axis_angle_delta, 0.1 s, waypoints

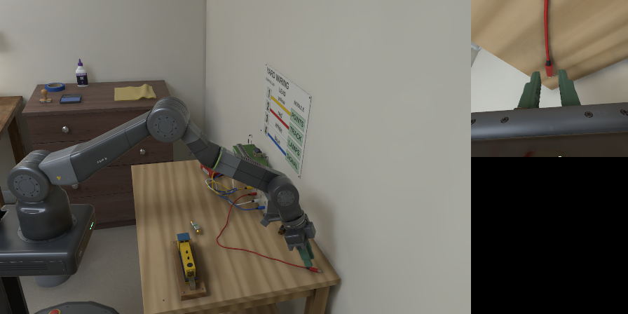R 846 -165 41, 40 -17 -90, 39 92 0, 24. Base. Camera 533 -1015 815, 9 88 -46, 100 -8 4

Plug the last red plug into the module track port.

position: 1.0 -0.3 -2.2
base: 0.0 0.0 0.0
